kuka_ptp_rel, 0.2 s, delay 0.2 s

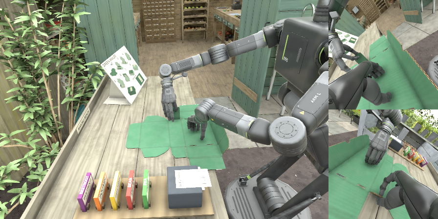R joints 69 10 -66 26 101 -79 -80, 568 -106 910, -13 0 -99, 1 100 0, 38, tips 17 28 125, 20 40 112, 4 123 122, -13 115 119, -28 95 107. L joints 52 31 -70 86 79 -55 -37, 453 50 877, 1 0 -100, -17 99 0, 59, tips 15 -14 124, 21 -89 125, 4 -89 125, -12 -88 122, -28 -89 109. Torso joints 393. Base. Camera 589 888 1519, 3 -86 -51, -100 0 -5

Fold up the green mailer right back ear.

R: PTP_REL {A1 0.01, A2 -0.04, A3 0.00, A4 -0.08, A5 0.00, A6 -0.01, A7 -0.04}
R: GRIP(20.4)
R: SET_thumb({thumb_x -1.3, thumb_y 3.6, thumb_z -1.0})
R: SET_index({index_x -0.5, index_y -1.5, index_z -0.2})
L: GRIP(64.8)
